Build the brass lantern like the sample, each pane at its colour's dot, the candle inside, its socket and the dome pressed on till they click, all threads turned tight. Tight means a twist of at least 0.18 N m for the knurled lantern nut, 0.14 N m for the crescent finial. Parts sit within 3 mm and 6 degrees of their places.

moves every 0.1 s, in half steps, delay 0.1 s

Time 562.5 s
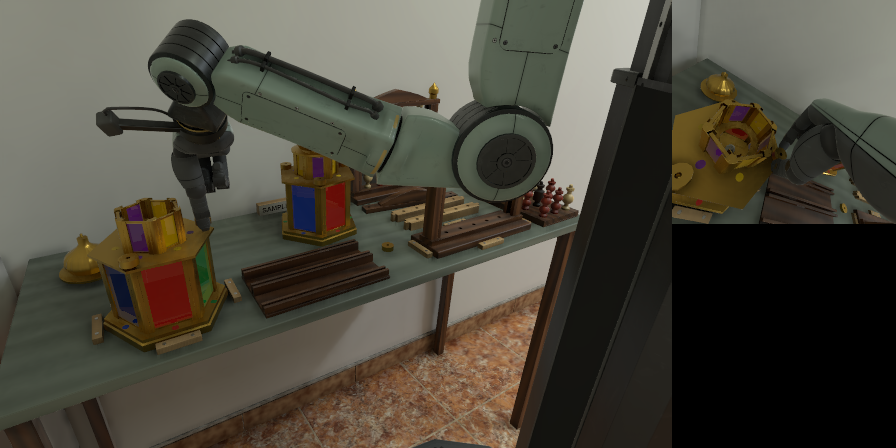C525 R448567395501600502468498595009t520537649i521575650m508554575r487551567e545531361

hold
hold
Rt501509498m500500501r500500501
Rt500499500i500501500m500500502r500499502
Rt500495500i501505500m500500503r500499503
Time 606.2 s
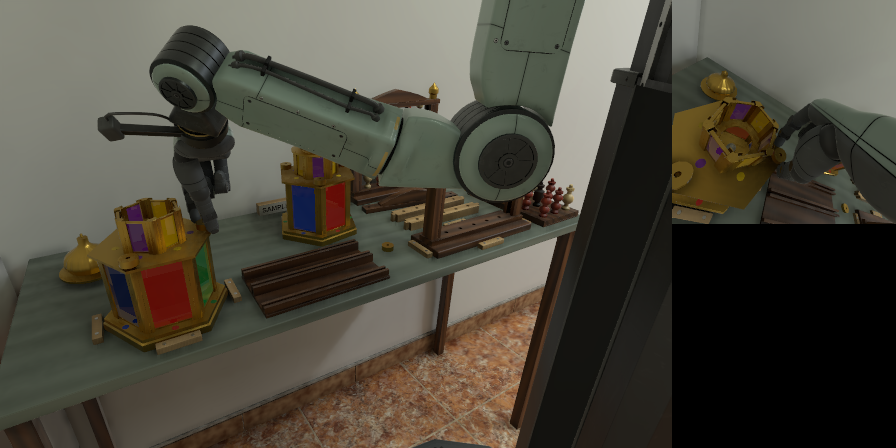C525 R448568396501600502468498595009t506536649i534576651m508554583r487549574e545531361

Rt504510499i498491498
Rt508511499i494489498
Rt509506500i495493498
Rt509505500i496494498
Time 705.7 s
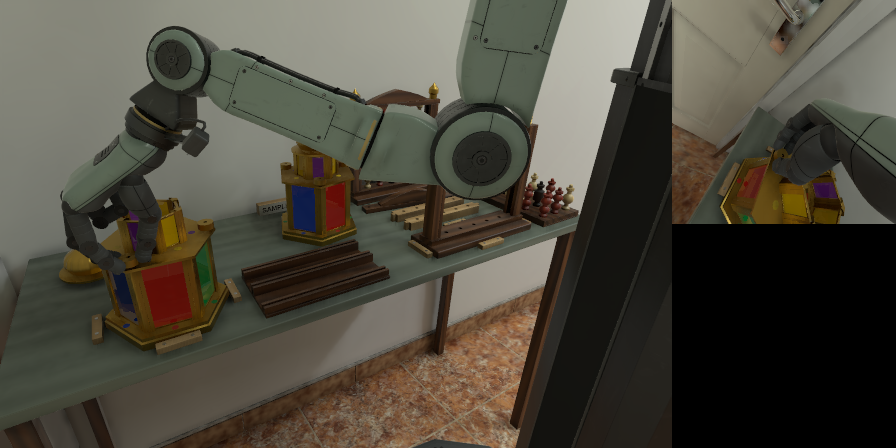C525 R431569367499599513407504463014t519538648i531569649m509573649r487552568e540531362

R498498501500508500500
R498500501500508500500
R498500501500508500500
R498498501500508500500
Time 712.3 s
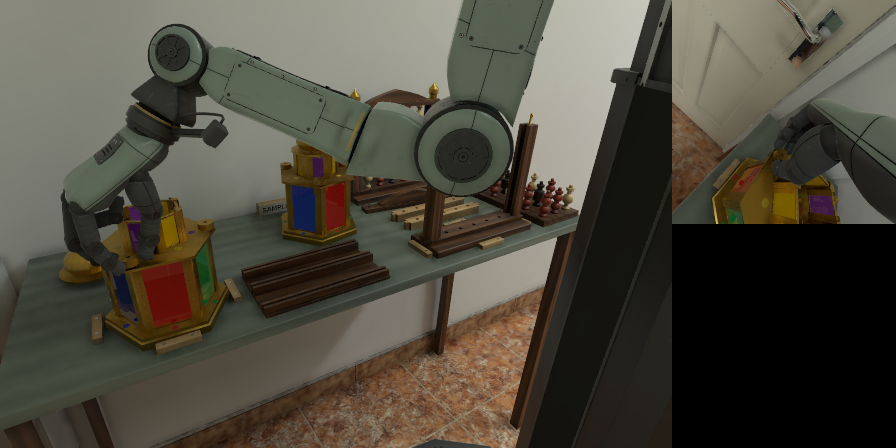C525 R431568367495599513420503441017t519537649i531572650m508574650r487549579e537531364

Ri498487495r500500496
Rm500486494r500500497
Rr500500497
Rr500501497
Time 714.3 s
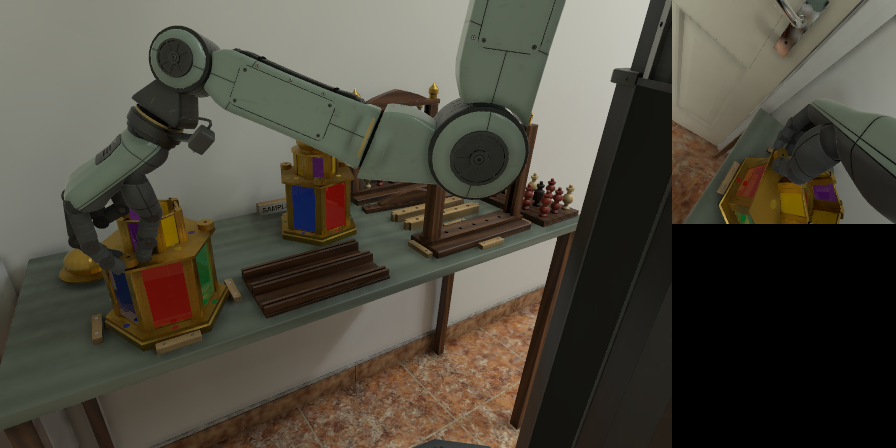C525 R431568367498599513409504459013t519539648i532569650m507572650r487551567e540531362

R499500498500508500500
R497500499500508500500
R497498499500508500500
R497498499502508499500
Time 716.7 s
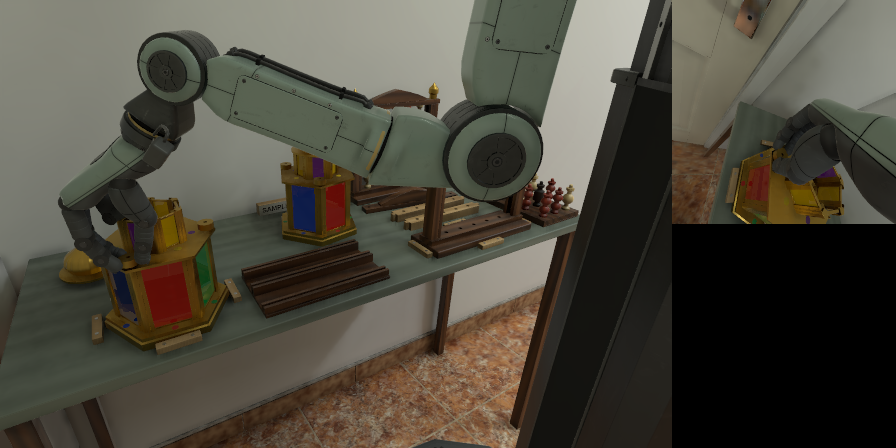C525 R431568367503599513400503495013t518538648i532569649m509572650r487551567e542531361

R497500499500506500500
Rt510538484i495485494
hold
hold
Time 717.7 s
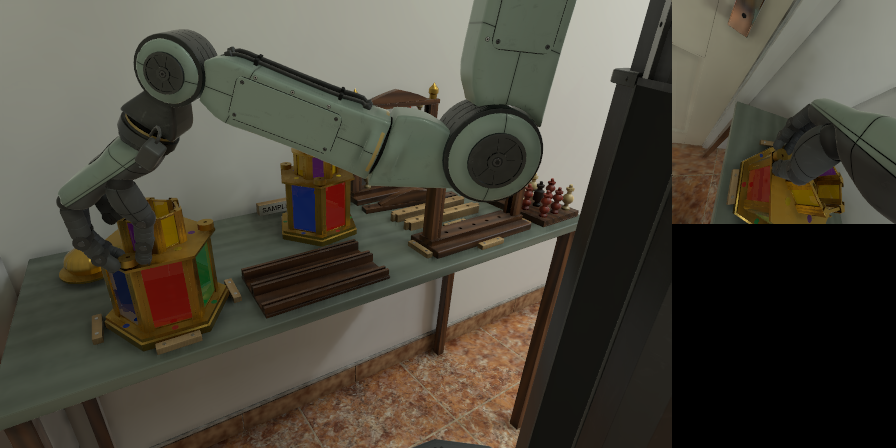C525 R430568367503599513400503499018t517535649i532570650m509574650r487551567e542531361

Rt501497499i500506500m500505500r500500501
Rt502495499i500509500m500507499r500498506
Rt502497499i499508500m500505499r500499506
Rt501499500i499504500m499501500r500499507
Rt501501500i499500500r500499506
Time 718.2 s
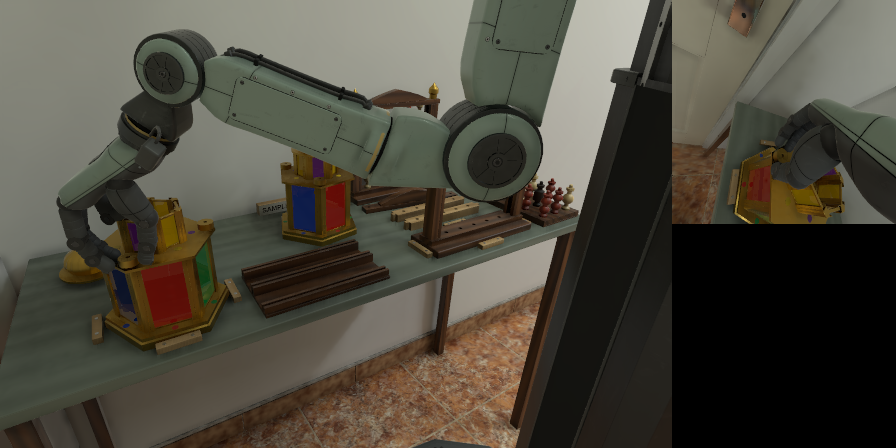C525 R430568367503599513400503499029t519531648i532579650m509580649r487550572e542531361

Rr500499505
Rr500499503
Rr500500502
Rt500501501r500500501
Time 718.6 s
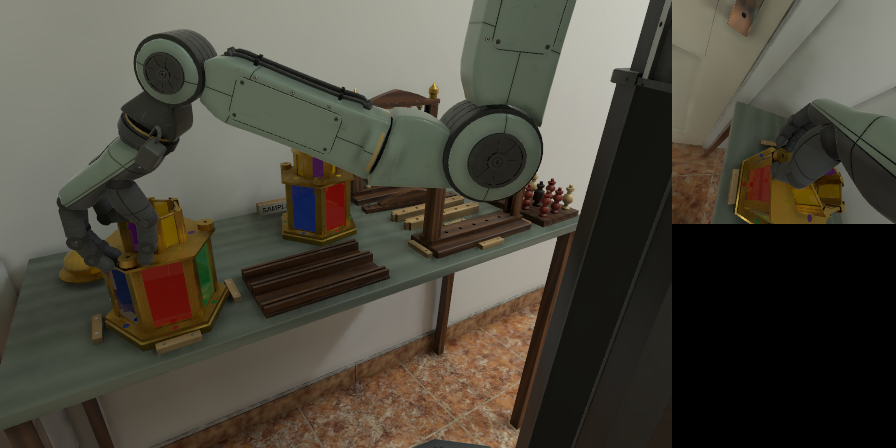C525 R431568367503599513400503499028t519532648i531579650m508579650r487548579e542531361

hold
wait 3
R500498500500486500500
R500496500500472500500
R501496502500468500500
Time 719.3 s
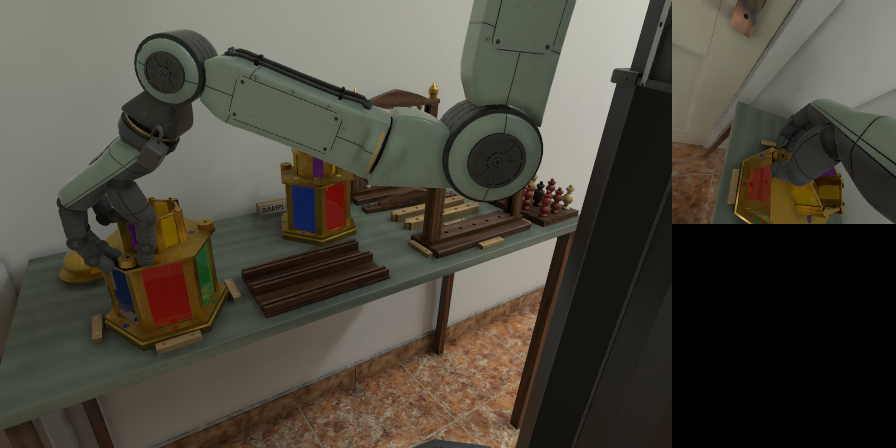C525 R431568367503599513400503495027t519533649i531579650m508579650r487549579e542531361

R503498501500468500500
R502500499500468500500
R500500500500468500500
R501500502500468500500
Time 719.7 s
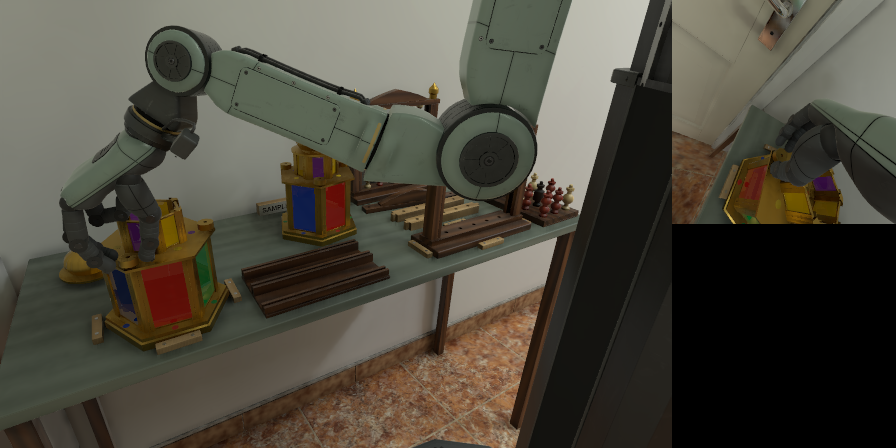C525 R431568367499599514405503470027t519533649i531579650m508579650r487549579e541531362

R503500501500468500500
R501502502499468498500
R501504502499470498500
R500502500500482500500
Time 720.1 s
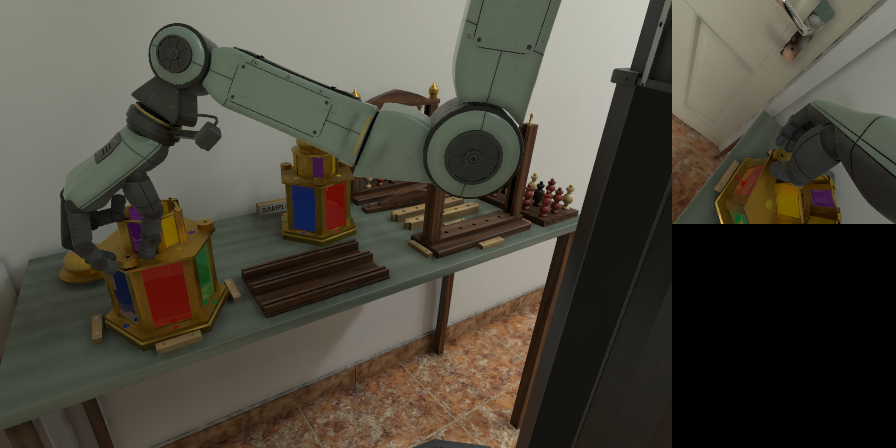C525 R431568367496599513415503447027t519533649i531579650m508579650r487549579e538531363

hold
hold
Rt500503500m500498500
Rt500506500i500496501m500495500
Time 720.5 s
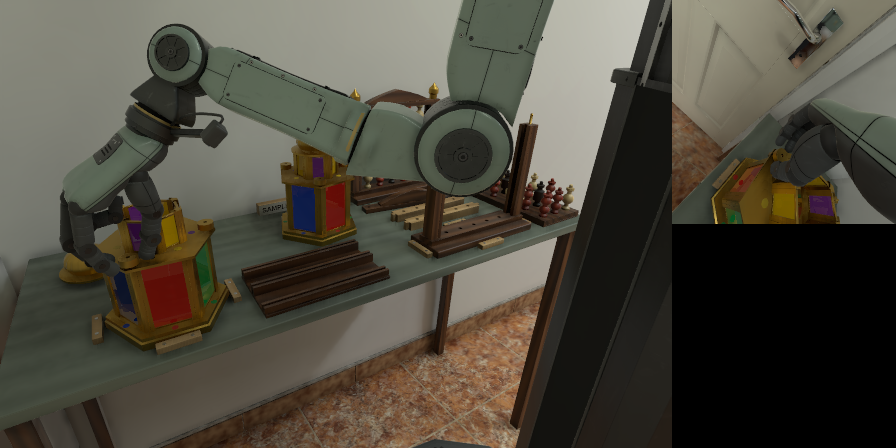C525 R431568367495599513420503441027t519533649i531579650m508579650r487549579e537531364

Rt500506500
Rt500501499i500495500m500495500
Ri500494499m500495500
Ri500493499m500500499
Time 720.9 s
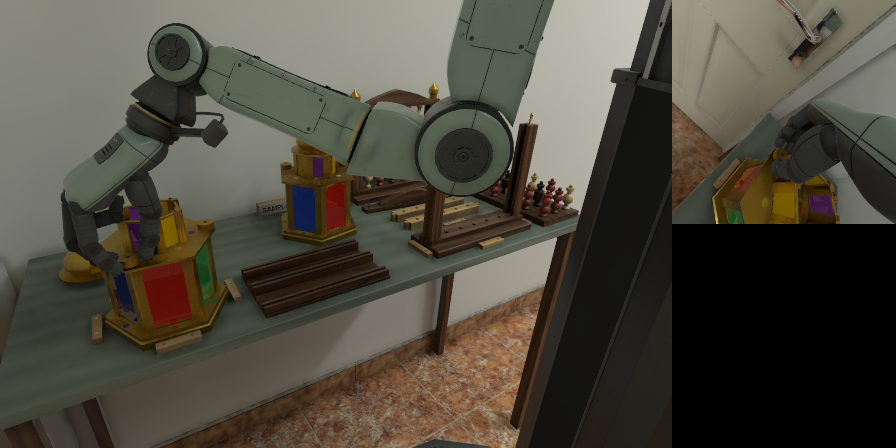C525 R431568367495599513419503441020t520536650i531575650m508575650r487549579e537531364

Ri500497500m500501500
R501500502t501515496i499495498m500494497r500500499
Rt503527492i498490496m500487495r500500496
Rt502524492m500489495
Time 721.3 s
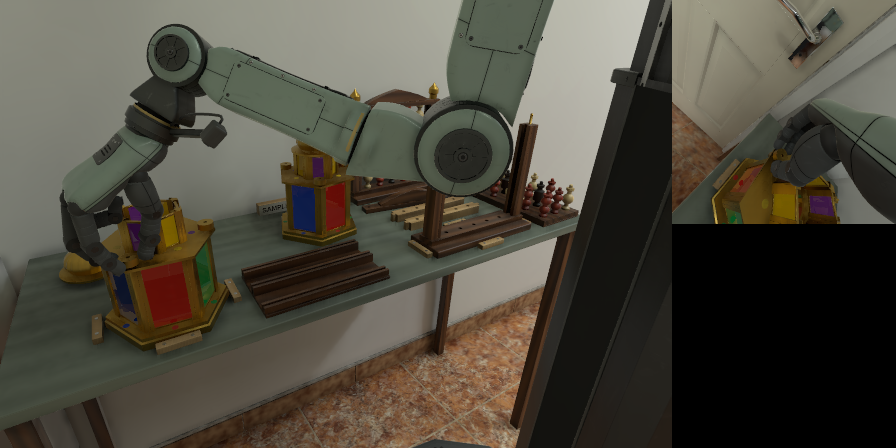C525 R431568367495599513419503441018t520536648i531571650m508573650r487549579e537531364

Rt502526491i497488496m499487495r500500496
Rr500500497
Rr500500497
Rt502528490i498487495m499486494r500501497
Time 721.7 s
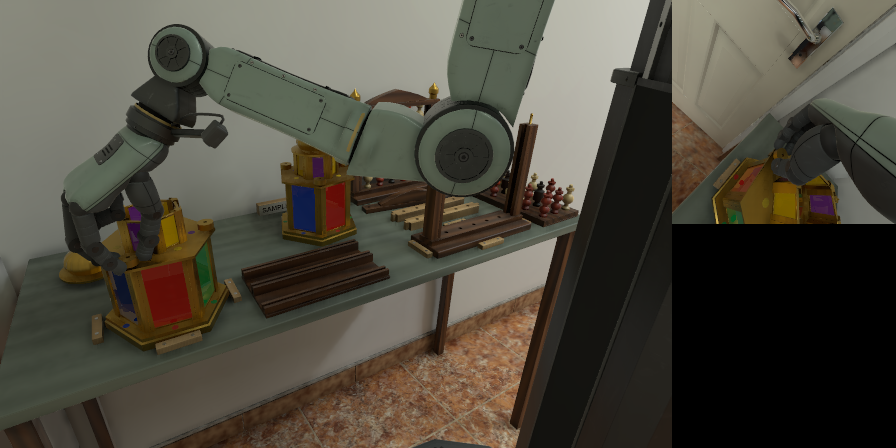C525 R431568367495599513419503441015t520538648i531571650m508573650r487549574e537531364

Rr500501497
R498500501500502500500r500501497
R498500501500506500500t502532487i497486494m500484492r500501497
R498500501500508500500t503535485i497484493m500482491
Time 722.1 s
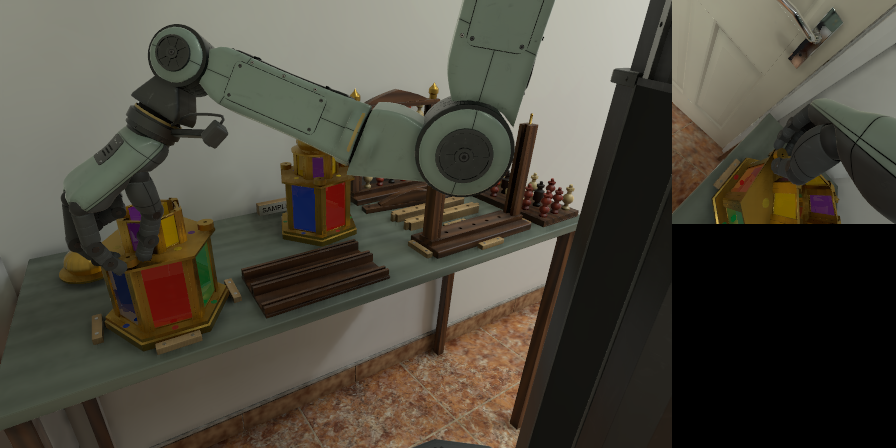C525 R431568367495599513419503441014t520538648i531570650m507572650r487550570e537531364

R498500501500508500500r500501498
R500500500500508500500t502529489i497488495m498485493r500501498
R500500500500508500500t501525491i497490496m498487494
R500500500500508500500
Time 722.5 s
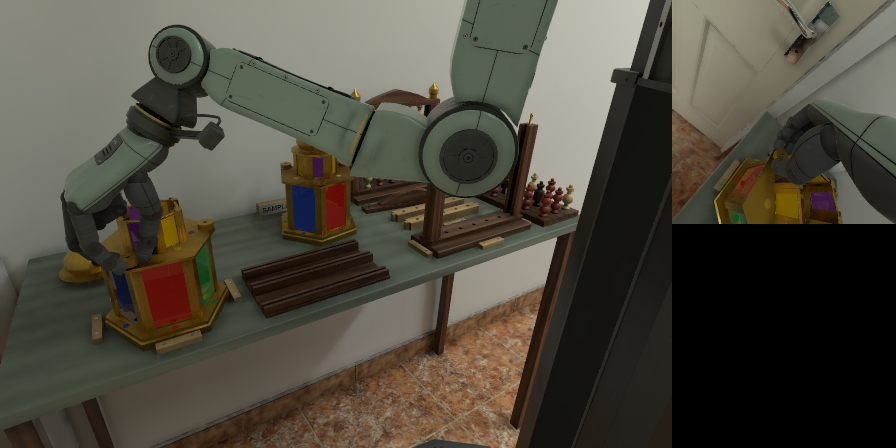C525 R431569367496599513416503446014t520538648i532570649m509573650r487551568e538531363

R498498501500508500500t503526490m499486493
R498498501500510500500t503525491m499486494
R498500501500510500500t503526490
R498498501500508500500t504530489i497488496m499484493
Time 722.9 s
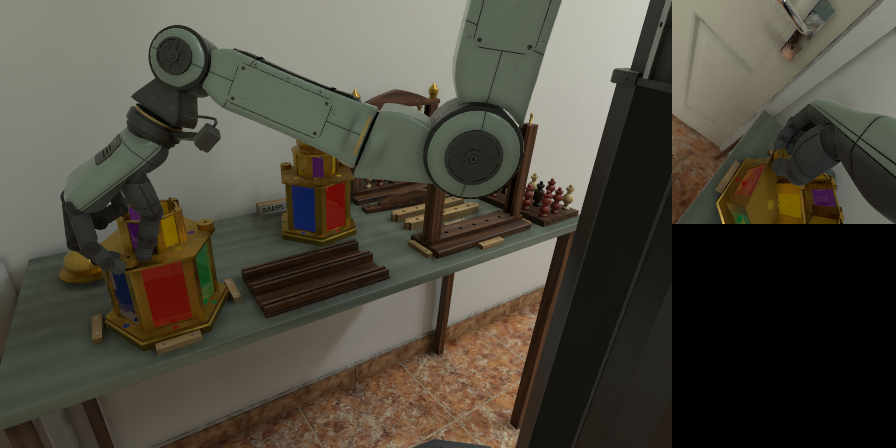C525 R431569367497599513412503452015t519538648i531570649m508573650r487551567e539531363

R498498501500508500500t505534487i497486495m499482492
R498500501500508500500t506535485i497485494m499481491
R498500501500508500500
R498498501500508500500
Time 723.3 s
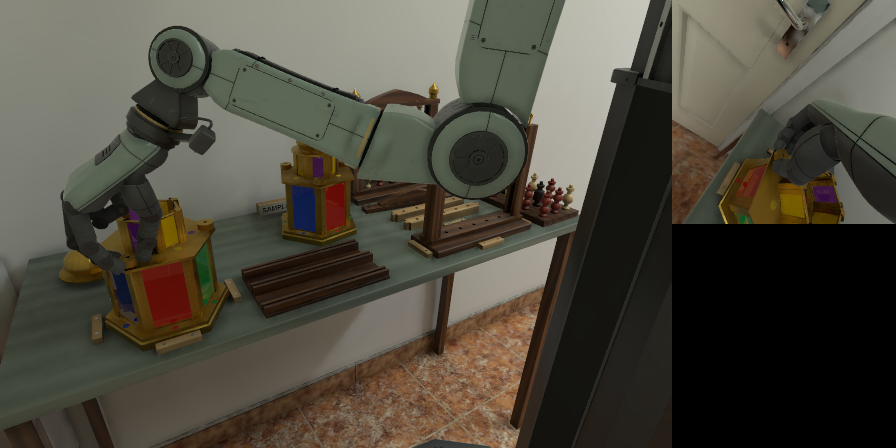C525 R431569367497599513410503457014t518538648i530569649m508573650r487551567e540531362

R498498501500510500500
R498498501500510500500
R499498503500508500500
R499498503500508500500
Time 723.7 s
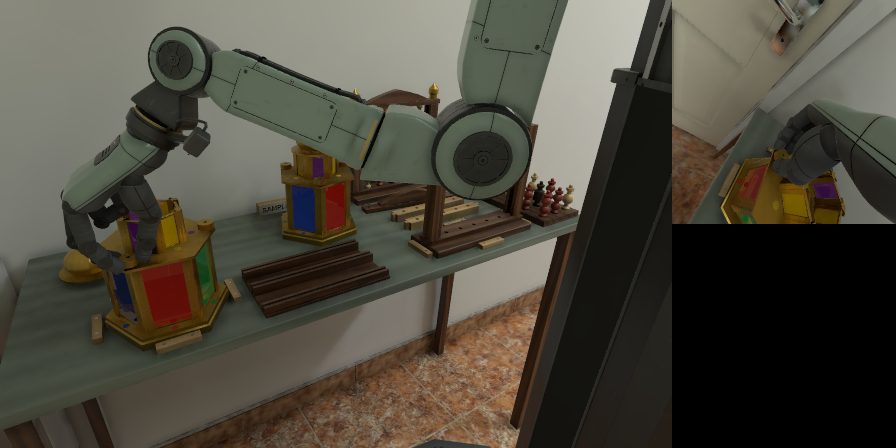C525 R431569367498599513407503463014t518538648i530569649m508573650r487551567e540531362

R497498502502510499500
R497498502502510499500
R499498503500510500500
R499498503500510500500
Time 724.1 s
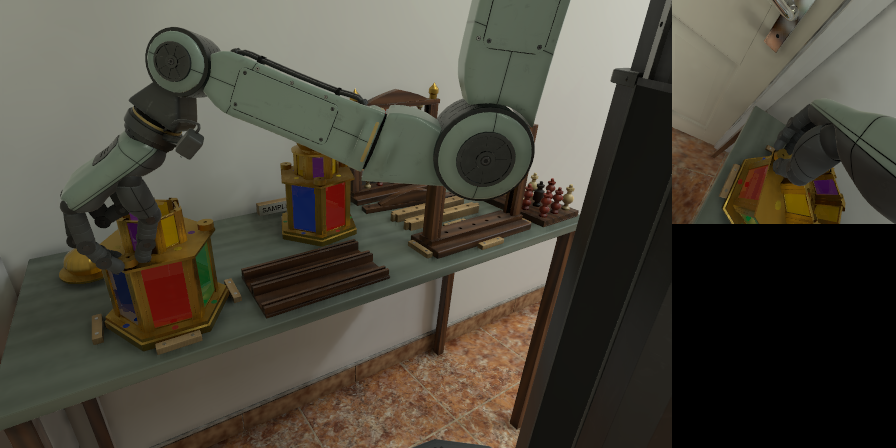C525 R431569367500599513405504469014t517538648i530569649m508573650r487551567e541531362

R498498504500508500500t508535485i498487495m498480490
R498498504500508500500
R498498501500510500500
R498498501500510500500
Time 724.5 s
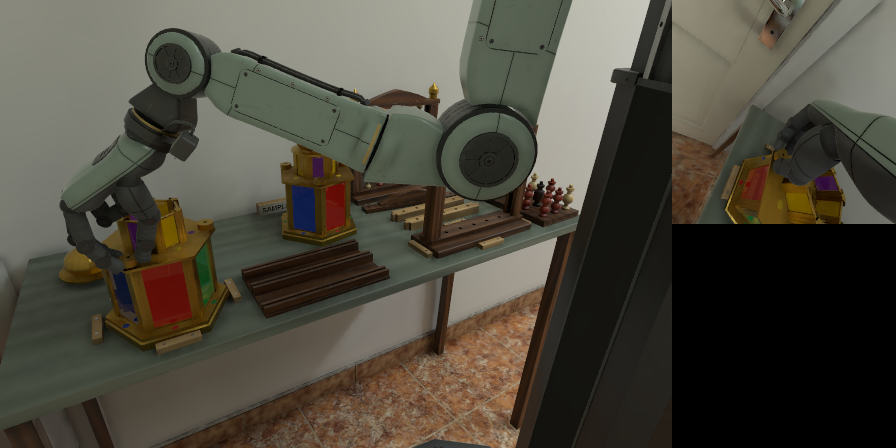C525 R431569367500599513403504475013t518539648i531569649m507573649r487551567e541531362

R498498501500508500500
R497498499500508500500
R497498499501510502500
R497498499501510502500
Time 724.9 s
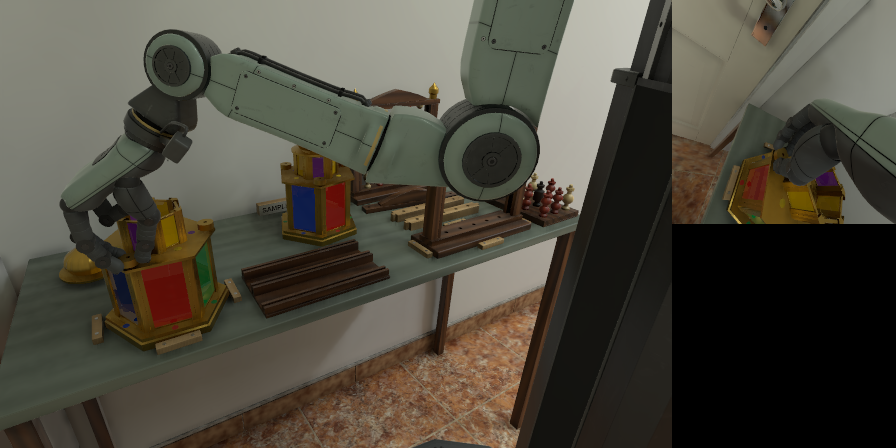C525 R431569367501599513402504481012t517539648i532569649m506572649r487551567e542531362

R497498499500508500500t510534485i496486494
R496498500500508500500
R496498500500508500500
R498498501500510500500
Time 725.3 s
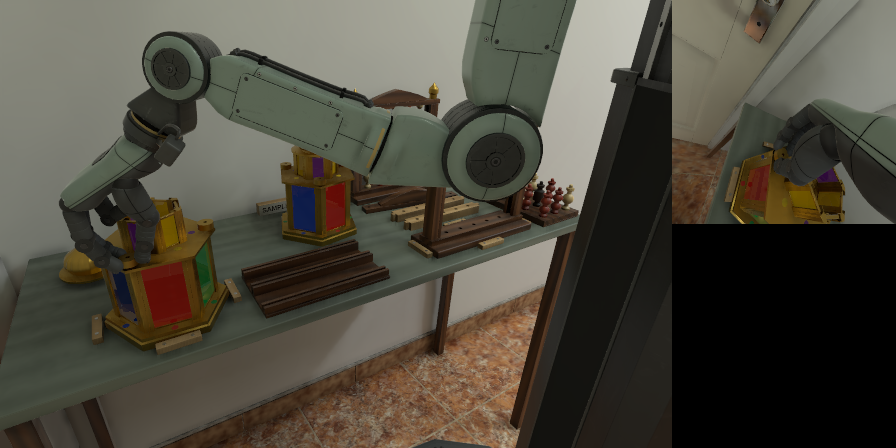C525 R431569367501599513401503487012t517539648i531569649m506572649r487551567e542531361

R498498501502510499500
R499498503502508499500
R499498503500508500500
R501498502500510500500
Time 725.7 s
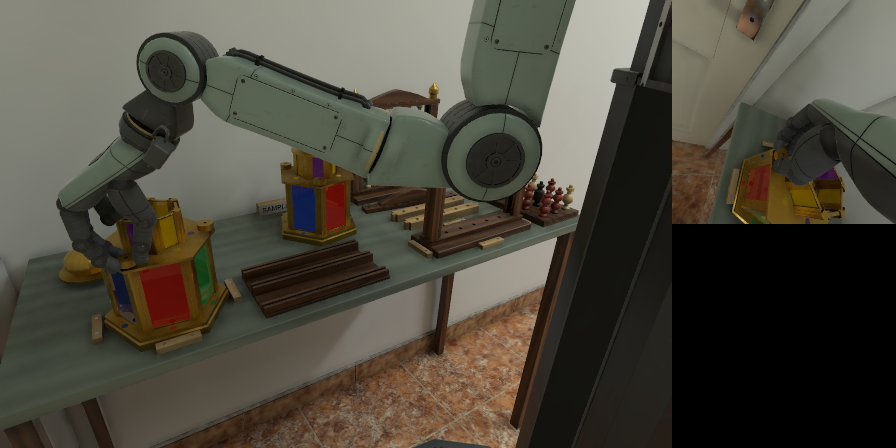C525 R430569367502599513400503493012t517539648i531569649m506572649r487551567e542531361

R501498502500510500500
hold
Rt511534486
hold
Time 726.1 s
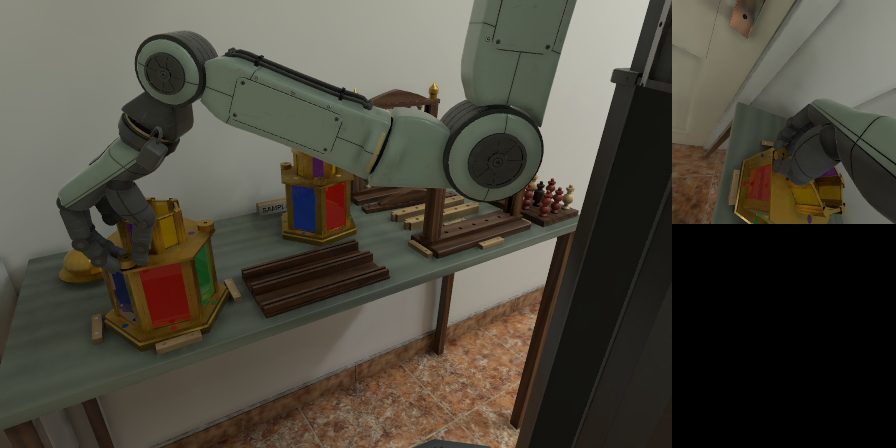C525 R430569367503599512400503498012t517540648i531569649m506572649r487551567e542531361

hold
Rt506518495i498493498m501490496
Rt499500500i500499500m500499500
Rt500499500i500501500m500501500
hold
Rt501501499i500501499m500500499
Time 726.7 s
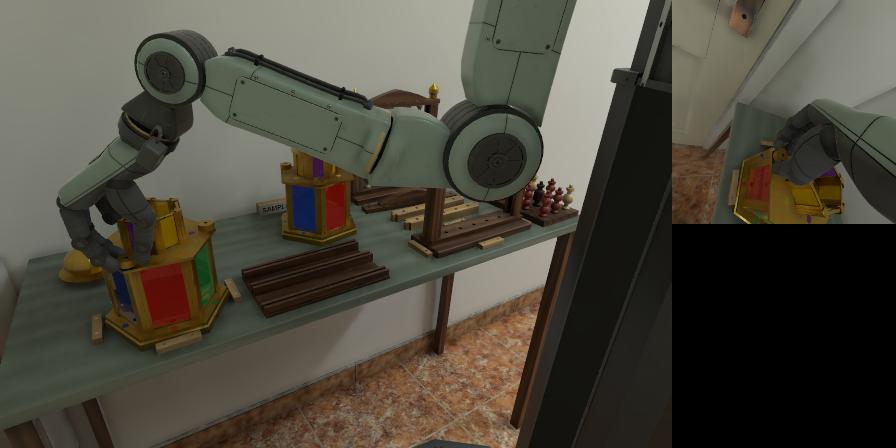C525 R430568367503599512400503499016t517537648i532570649m506574650r487551567e542531361

Rt500500499m500501499
R500500500t501496500i500505500m499505500r500500501
Rt502495500i499508500m501506500r500498506
Rt502497501i499508501m501504501r500497509
Ri499504501m502501501r500498509
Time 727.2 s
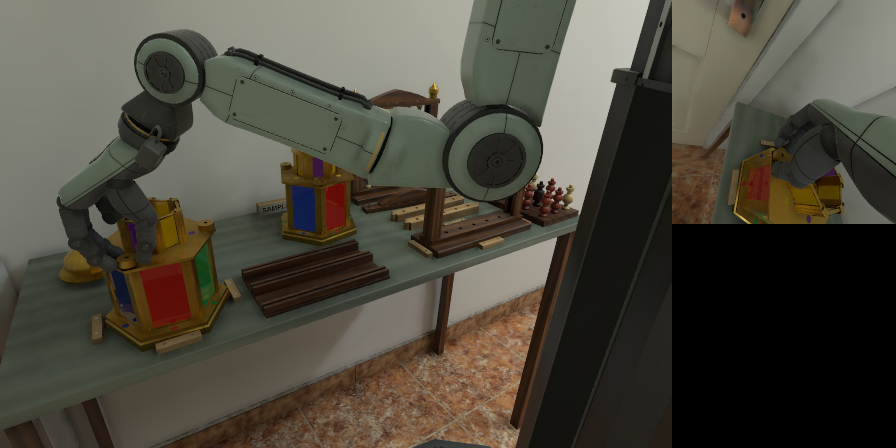C525 R430568367503599513400503499024t518534648i532576649m506578649r487551569e542531361

Rr500499506
Ri500499500r500500504
Ri500499500
hold
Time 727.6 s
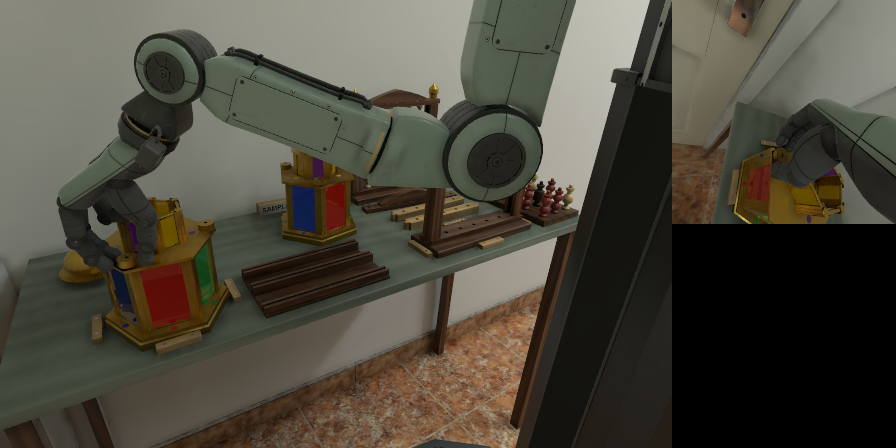C525 R430568367503599513400503499028t519532649i531580650m508579650r487548578e542531361

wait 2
R498496501500498500500t501499500i500502500m500501500
R497492499500492500500
R499486498500484500500
R500480500500480500500
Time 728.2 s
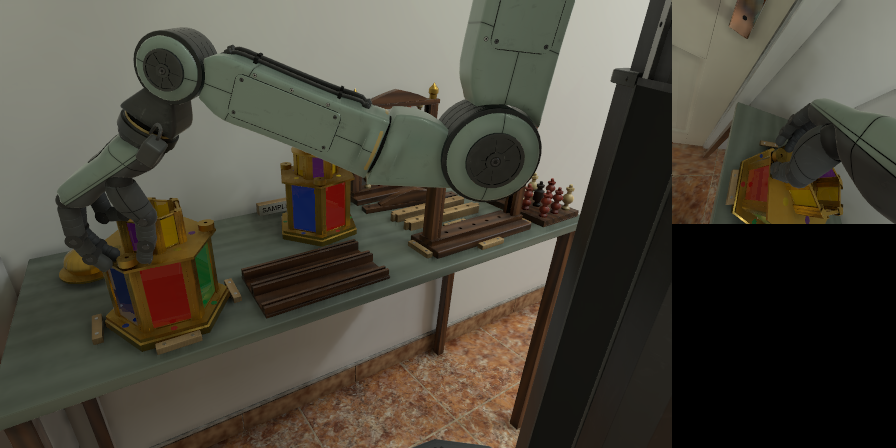C525 R430568367503599513400503496029t519532649i531580650m508580650r487548579e542531361

R501468502500486500500
R504456502500498500500
R509440504497514499500
R519428510497530499500
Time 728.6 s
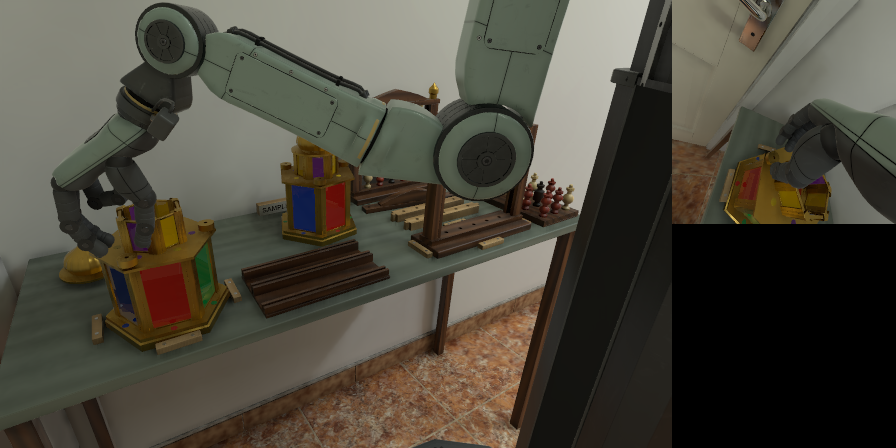C525 R431561367501599513401503487030t520532649i531581650m508580650r487548579e540531362

R537428520496544500500
R555438531494550501500
R568466542494554501500
R575492549496554500500
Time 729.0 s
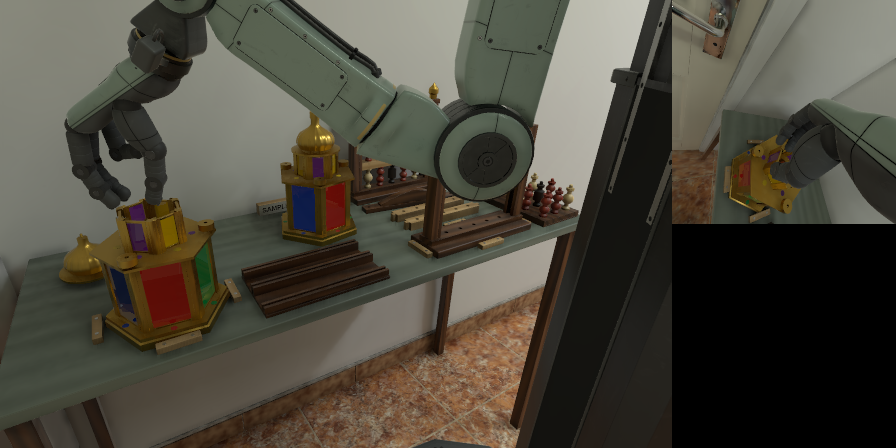C525 R438546371503600508401502516030t520532649i531581650m508580650r487548579e541531361

R571518556496554500500
R560538560497554502500
R540556562497554502500
R519564561497554502500
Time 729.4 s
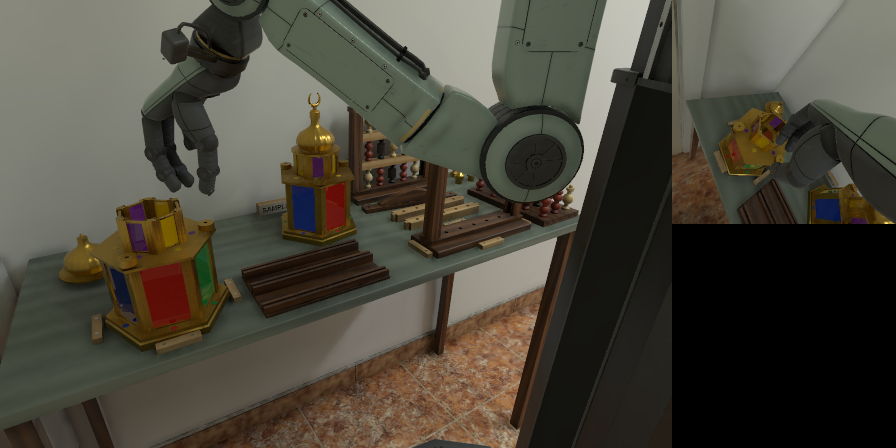C525 R453548383503600502416502554030t520532649i531581650m508580650r487548579e554531360

R488558548499548503500
R465548536499542503500
R464536521499532503500
R474526510501522502500
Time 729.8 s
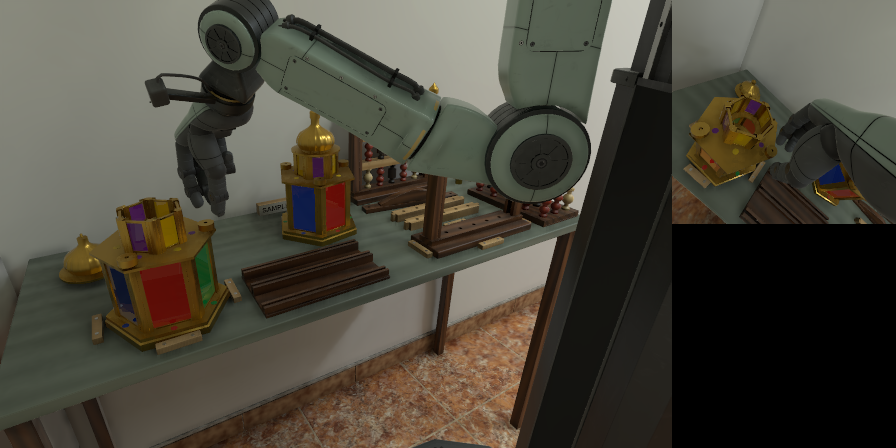C525 R452560393501600498441502581030t520532649i531581650m508580650r487548579e553531360

R488514503501512502500
hold
hold
hold
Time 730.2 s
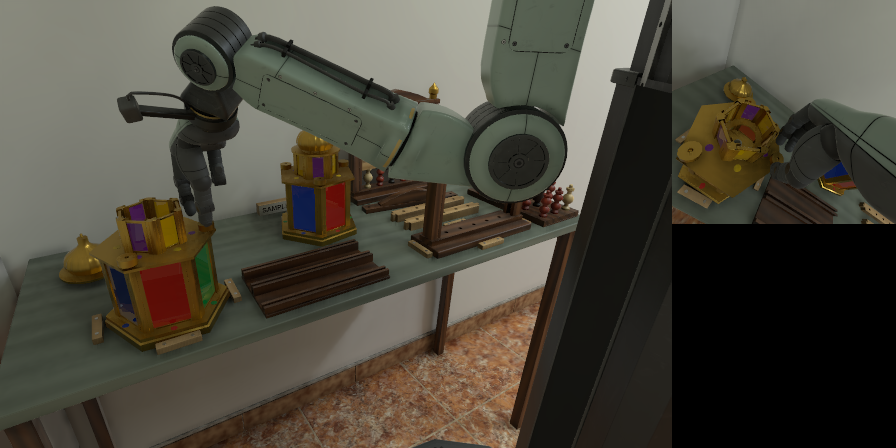C525 R448564394500600498450502586030t520532649i531581650m508580650r487548579e549531361

hold
hold
hold
R501506502500498500500
R501512502502496499500
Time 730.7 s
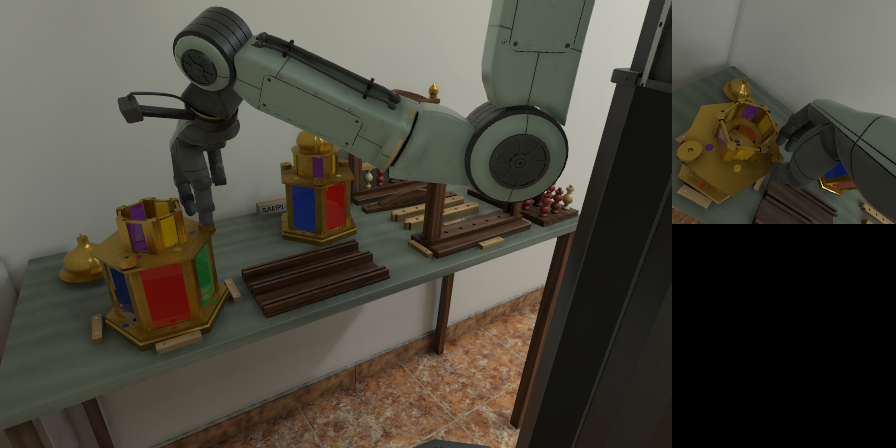C525 R448564394500600498450502586030t520532649i531581650m508580650r487548579e549531361

R500516500500494500500
R500516500500492500500
R502514499500492500500
R500510500501494502500
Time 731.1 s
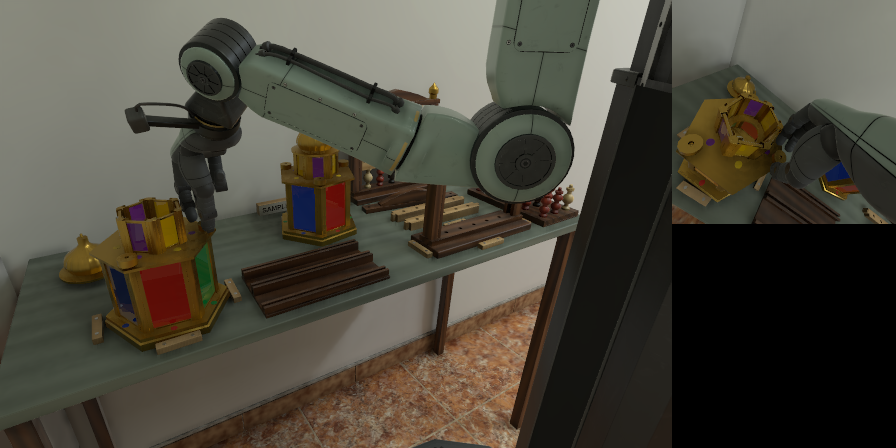C525 R448567395501600499446502584030t520532649i531581650m508580650r487548579e551531361

hold
hold
hold
Rt500504500i500497500m500496500
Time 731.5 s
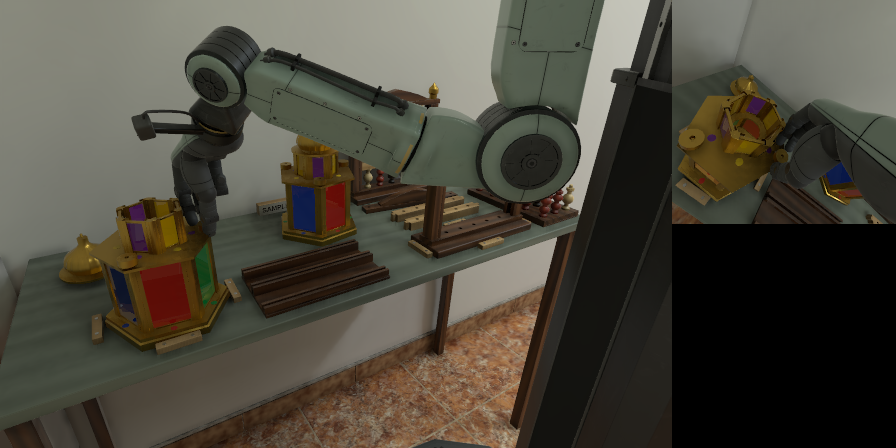C525 R448568395500600499444501583030t520532649i531581650m508580650r487548579e552531360

Rt500505500i500495500m500494500
Rt500505500
Rt500501500i500495500m500494500
Rt500499500i500495500m500494500
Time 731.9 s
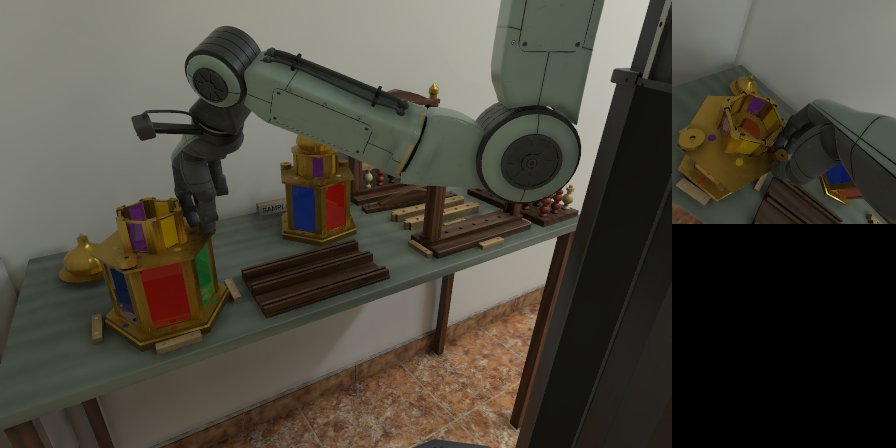C525 R448568395500600499444501583022t520535649i531577650m508575650r487548579e552531360

Ri500495500m500499499
Ri500495500
Ri500495500
Ri500495500
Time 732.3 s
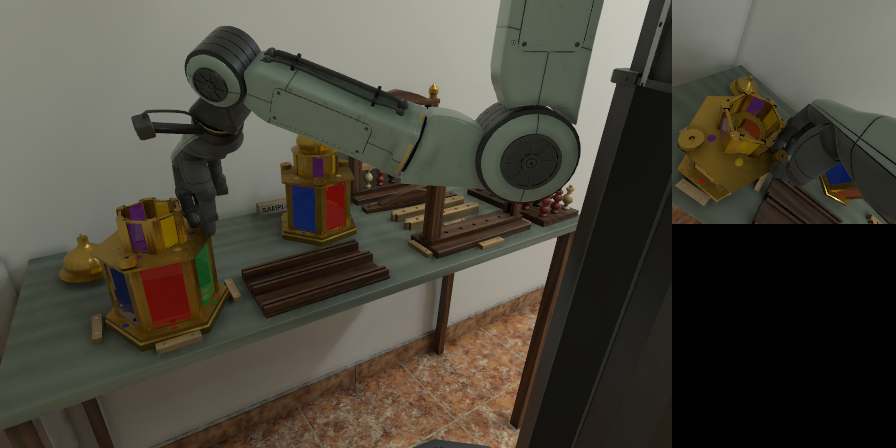C525 R448568395500600499444501583020t520534649i531571650m508574650r487548579e552531360

Rt500502500i500499500
Rt501515496i498493497m500493497r500500499
Rt502528491i497488495m499487495r500500496
Ri497487495m499488495
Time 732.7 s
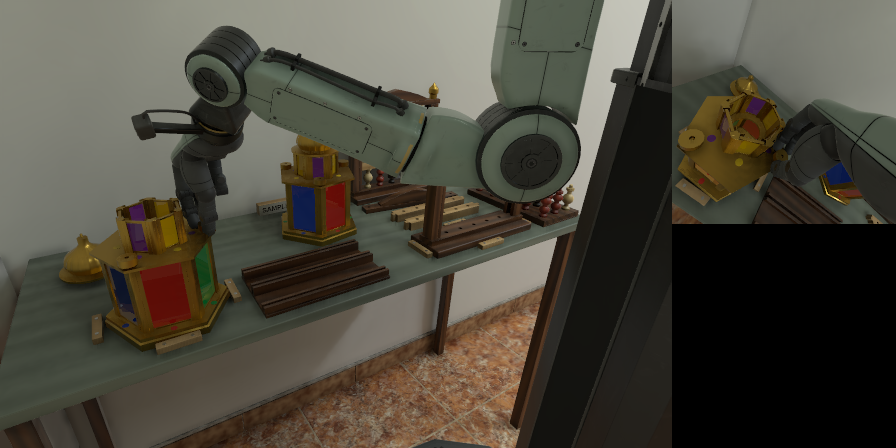C525 R448568395500600499444501583016t520535649i531569650m508573649r487548579e552531360

Rt502527491i497487495m499487495r500500496
Ri497486495r500500497
Rt503527490m500487494r500500497
Rt503528490i498485494r500501497
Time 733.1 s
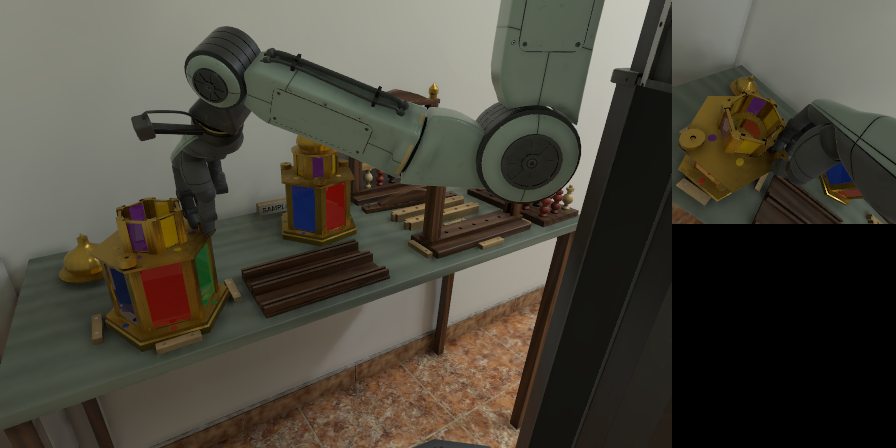C525 R448568395500600499444501583014t520537648i530568650m507572649r487549574e552531360

Rt503529489m500486494r500501497
R500500500499502498500t503530489r500501497
R500500500499506498500r500501497
R500500500500508500500t503532487i496484493m499484492
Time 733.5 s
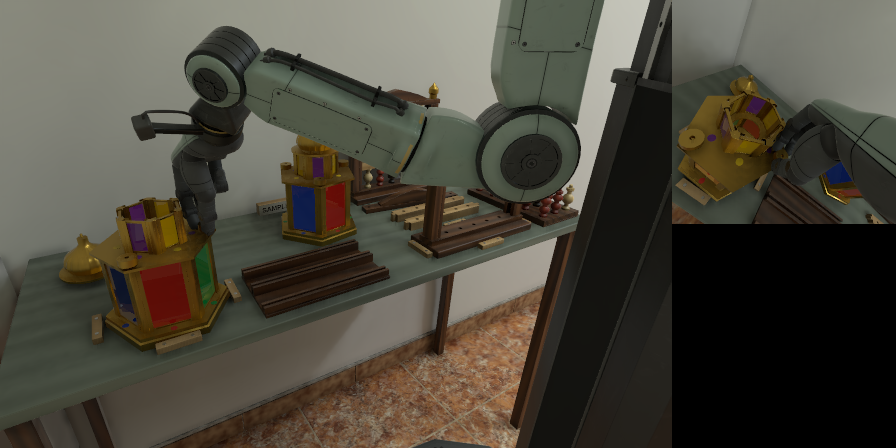C525 R448568395500600499444501583013t520537648i532567650m508572650r487550570e551531360

R500500500500508500500t503534486m499483492r500501498
R500500500500508500500t504535486i495484493r500502499
R500500500500508500500
R500500500500508500500
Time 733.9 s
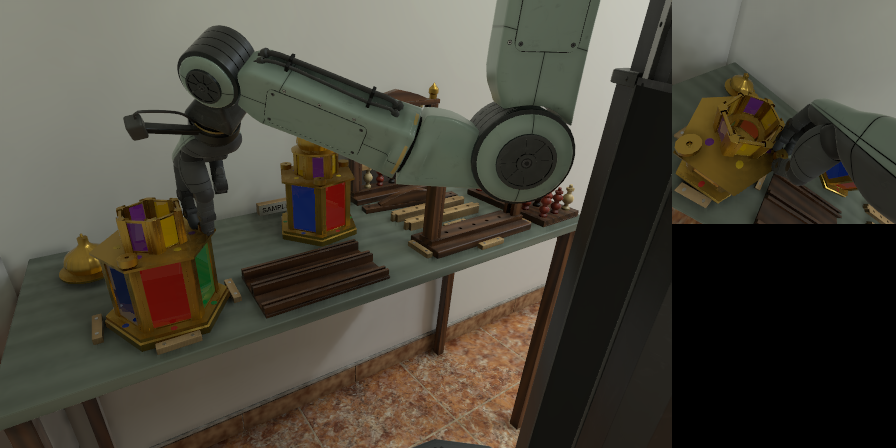C525 R449568395500600499449501586013t519537648i532567650m509573649r487551568e550531361

R500500500500508500500
R500500500500508500500t506536485i497483493m498482491
R501500502500508500500
R501500502500508500500
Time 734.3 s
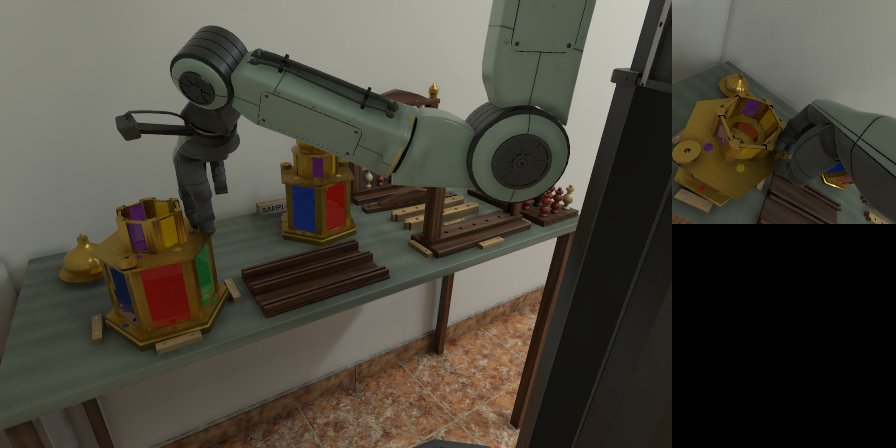C525 R448568395500600499455501589013t518537648i530567650m509573650r487552567e549531361

R501500502500508500500
R501500502500508500500
R501500502499508498500
R501500502499508498500
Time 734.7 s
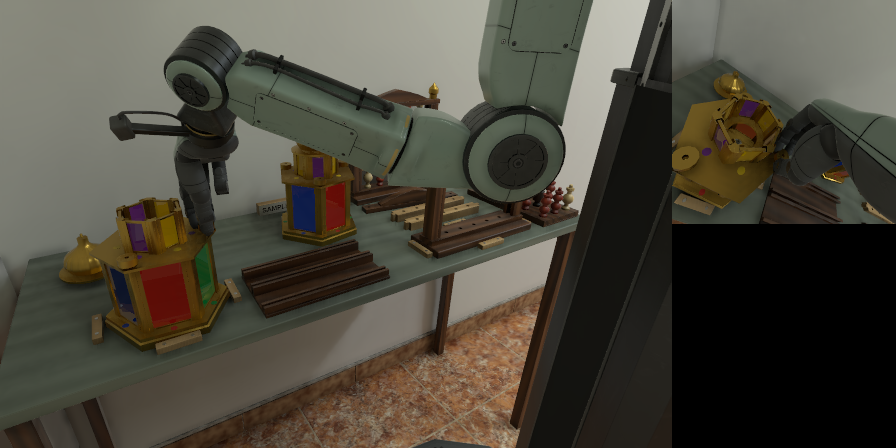C525 R448568395500600499460501592013t517538648i531567650m508573649r487552567e548531361

R501500502500510500500
R501500502500510500500
R501500502500508500500t510535485
R501500502500508500500
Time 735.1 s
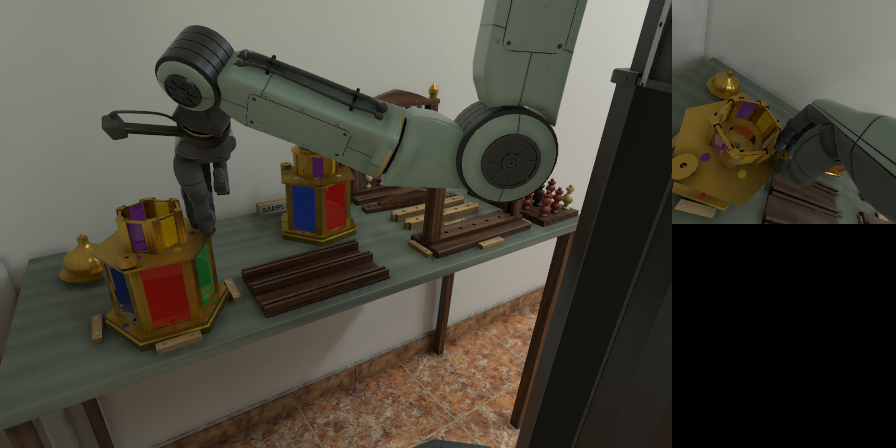C525 R448568395500600499466501594012t516538648i531566649m508573649r487552567e546531361

R501500502500510500500
R501500502500510500500
R501500502500508500500
R502500503499508498500
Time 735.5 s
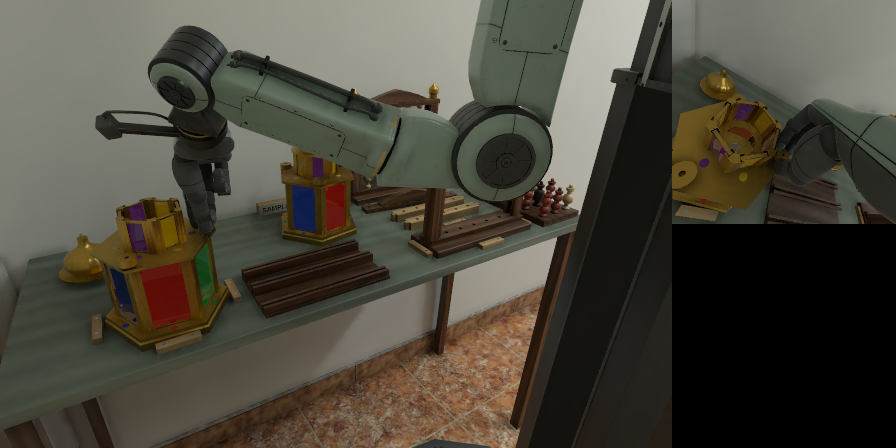C525 R448568395500600499472501596012t515538648i531566649m508573649r487552567e545531361

R502500503499510498500t512535485m499481491
R501500502500510500500
R502500503500510500500
R502500503500510500500t514535485
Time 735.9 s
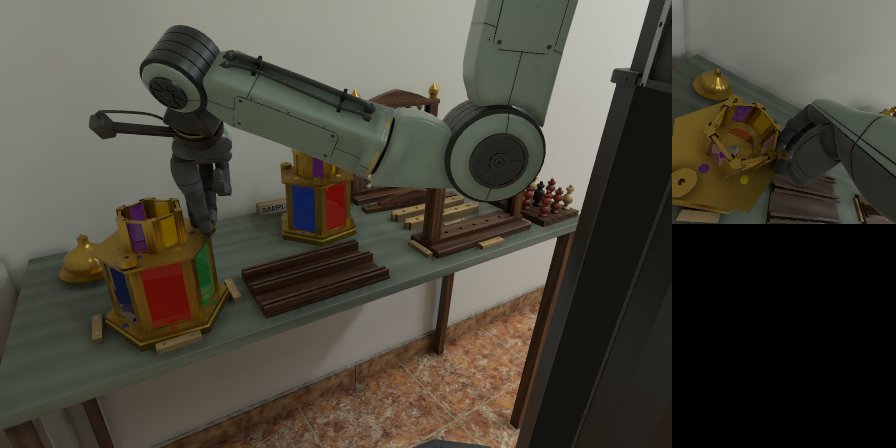C525 R448569395500600499477501597012t515538648i531566649m507573649r487552567e543531361

R502500503500510500500
R502500503499510498500
R502500503499510498500
R502500503500510500500t515536485
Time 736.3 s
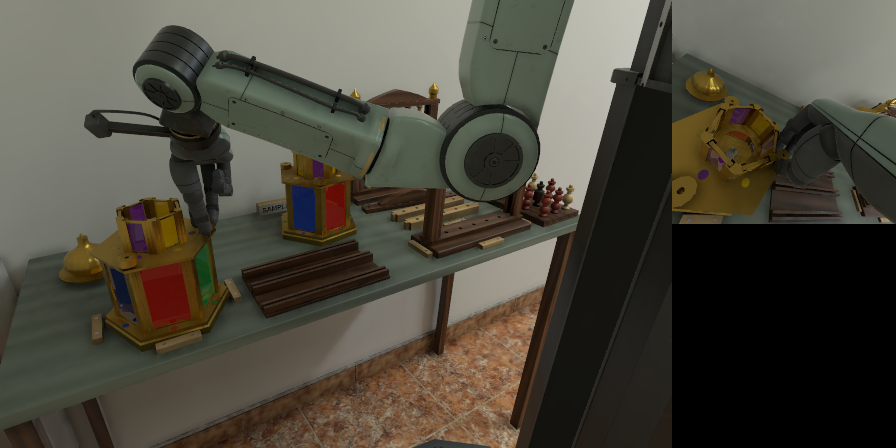C525 R448569395500600499484501599012t515538648i531566649m507573649r487552567e541531361

R502500503500510500500
R502500503500510500500
R501500502500510500500
R501500502500510500500
